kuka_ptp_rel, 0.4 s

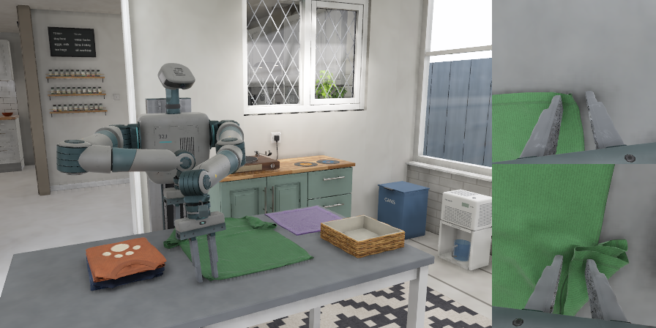R joints 90 22 -96 114 -93 86 -96, 505 -42 26, 0 -3 -100, 15 -99 3, 34. L joints 87 -10 -95 29 84 -82 47, 809 -29 15, 13 7 -99, 14 -99 -5, 34. Torso joints 581. Base. Camera 1800 -228 517, -94 30 -19, 31 95 -1

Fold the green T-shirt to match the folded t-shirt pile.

R: PTP_REL {A1 -0.30, A2 0.00, A3 -0.19, A4 -0.04, A5 -0.37, A6 -0.17, A7 0.00}
